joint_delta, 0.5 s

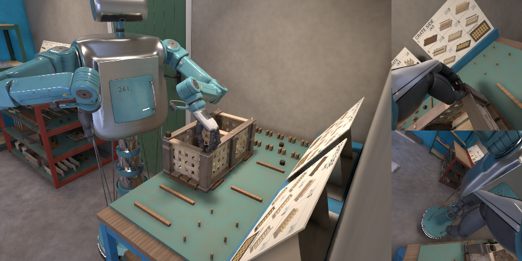R joints 83 54 -74 108 121 -110 -105, 331 -258 279, 0 0 -100, -97 25 0, 38, tips 15 20 124, 24 73 125, 6 73 126. L joints 60 21 -61 103 24 -100 75, 519 88 206, 0 -4 -100, -97 -26 1, 14, tips 14 -32 124, 23 -60 125, 5 -61 125. Torso joints 373. Base. Camera 1136 -449 655, -71 56 -43, 61 79 2

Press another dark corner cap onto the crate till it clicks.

R501500500501501500501501t500499500i500500500m500500500 L505500505504508489495486t500491497i500505499m500504499 B500500500
